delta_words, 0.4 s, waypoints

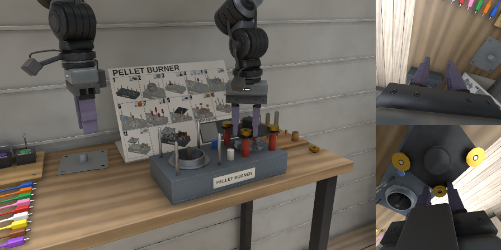R 136 241 685, 0 100 0, 98 0 -22, 37. L -219 185 587, 0 100 0, -51 0 86, 36. Base. Camera 373, -1 31 95, 100 3 0

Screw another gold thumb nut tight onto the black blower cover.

R right 1 down 1 ccw 30 close 18 L right 0 B500500500
